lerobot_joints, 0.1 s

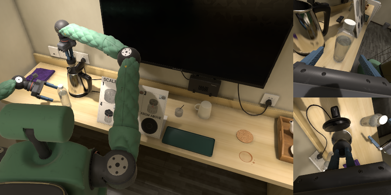R joints 106 5 -99 65 -73 90 -1, 893 164 296, 0 0 -100, -87 50 0, 18. L joints 61 67 -67 108 133 -55 -68, 718 265 136, 3 -88 -47, -100 -4 0, 107. Torso joints 553. Base. Camera -382 -350 1205, 71 1 -70, 2 -100 0
{"right_j1.pos": 106.2, "right_j2.pos": 4.6, "right_j3.pos": -98.7, "right_j4.pos": 64.6, "right_j5.pos": -72.6, "right_j6.pos": 90.2, "right_j7.pos": -1.4, "right_grip.pos": 16, "left_j1.pos": 61.5, "left_j2.pos": 67.2, "left_j3.pos": -66.9, "left_j4.pos": 108.1, "left_j5.pos": 133.4, "left_j6.pos": -54.6, "left_j7.pos": -68.2, "left_grip.pos": 97, "t1.pos": 553.0, "forward.pos": 0.0, "left.pos": 0.0, "turn_left.pos": 0.0}

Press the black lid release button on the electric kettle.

{"right_j1.pos": 106.0, "right_j2.pos": 4.6, "right_j3.pos": -98.8, "right_j4.pos": 64.6, "right_j5.pos": -72.7, "right_j6.pos": 90.0, "right_j7.pos": -1.4, "right_grip.pos": 0, "left_j1.pos": 61.4, "left_j2.pos": 67.2, "left_j3.pos": -66.9, "left_j4.pos": 108.1, "left_j5.pos": 133.5, "left_j6.pos": -54.6, "left_j7.pos": -68.2, "left_grip.pos": 97, "t1.pos": 552.9, "forward.pos": 0.0, "left.pos": 0.0, "turn_left.pos": 0.0}
